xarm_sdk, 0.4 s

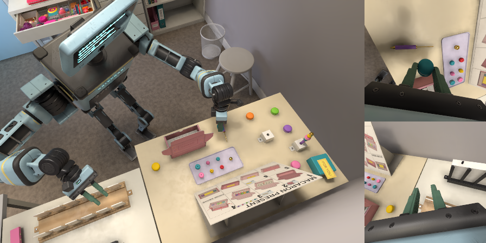R 531 -380 961, 73 1 -68, 0 -100 -2, 28. L 678 195 838, 19 -18 -97, 56 -79 25, 36. Base. Camera 879 -253 1752, -35 34 -87, 77 64 -6
right.set_servo_cartesian([531.1, -379.9, 960.6, -178.3, -47.2, -1.2])
right.set_gripper_position(215)
left.set_servo_cartesian([677.8, 195.1, 838.4, 165.3, -2.6, 36.1])
left.set_gripper_position(281)
base.move(0.0, 0.0, 0.0)

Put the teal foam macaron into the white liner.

right.set_servo_cartesian([531.1, -380.0, 960.6, -178.3, -47.2, -1.2])
left.set_servo_cartesian([631.7, 161.0, 847.5, 167.8, 12.8, 44.8])
left.set_gripper_position(278)
base.move(-0.1, 0.2, 0.0)
